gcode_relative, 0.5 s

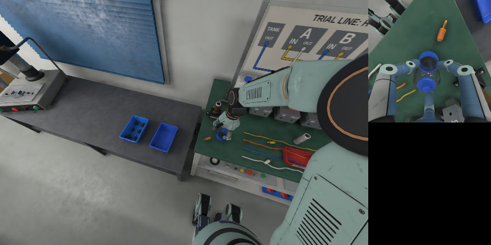R 410 136 60, 0 1 -100, 93 36 0, 42, tips 0 -31 146, 21 13 145, -28 15 146. Base. Camera 43 231 647, 51 17 -84, 31 -95 0

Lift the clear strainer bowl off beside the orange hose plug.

G91 G1 X-0.1 Y0.0 Z-4.0 A0.0 B0.0 C0.0 S27.3
M100 (thumb) -1.0 -5.0 4.0
M100 (index) 6.2 3.8 5.1
M100 (middle) -5.1 7.1 7.0
